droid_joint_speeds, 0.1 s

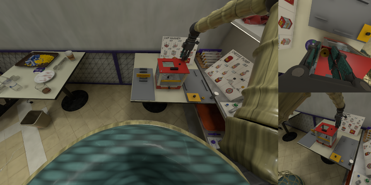R joints 126 22 10 73 -26 -56 -85, 899 -403 256, 0 0 -100, -100 3 0, 35. Torso joints 678. Base. Camera 123 0 766, 58 1 -81, 1 -100 0

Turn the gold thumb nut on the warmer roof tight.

[-0.07, 0.22, 0.40, -0.02, -0.49, -0.17, -1.77, 0.69, 0.000, 0.000, 0.000, 0.00]
